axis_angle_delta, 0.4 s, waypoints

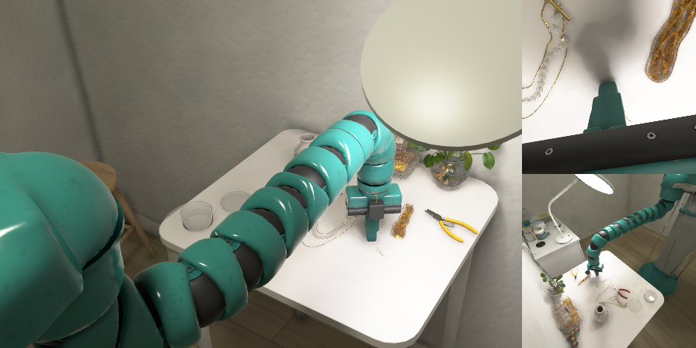R 797 -225 13, 1 0 -100, 59 -81 0, 0. Camera -101 -640 819, 66 52 -54, 59 -81 -6

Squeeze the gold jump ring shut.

position: 0.0 -0.2 0.1; rotation: -0.25 0.97 0.07 0.5
